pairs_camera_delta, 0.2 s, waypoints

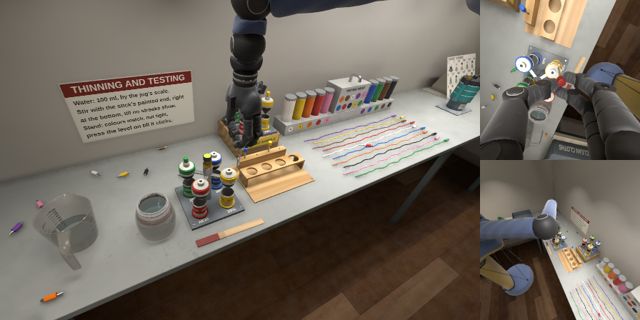R 0 -57 703, -7 76 65, 68 51 -53, 0, tips 0 -14 176, 15 15 179, -15 1 174. Base. Camera 695, 7 -77 -63

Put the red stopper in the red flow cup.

position x=-100 y=+26 z=-46 rotation rx=-0.3 ry=+0.3 rz=+0.3 thumb thumb_x=+0 thumb_y=+10 thumb_z=-5 index index_x=+0 index_y=-16 index_z=-6 middle middle_x=+0 middle_y=-1 middle_z=+0 | base forward=+0 left=+0 turn_left=+0.0
